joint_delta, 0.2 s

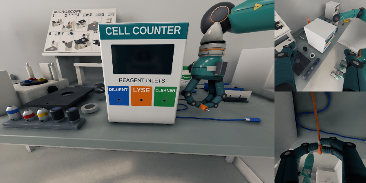R joints 91 62 -66 104 -88 89 -39, 471 -175 50, -12 4 -99, 19 -98 -6, 4, tips 0 -13 128, 12 7 131, -12 10 130. L joints 15 94 57 119 -51 75 -97, 382 260 415, 46 -67 -58, -82 -57 0, 126, tips 0 75 145, 12 -74 147, -12 -74 147. Torso joints 408. Base. Camera 192 5 198, 94 4 -33, 5 -100 0

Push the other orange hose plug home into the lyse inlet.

R469534545489588472457496t500524481i500477483m500479486
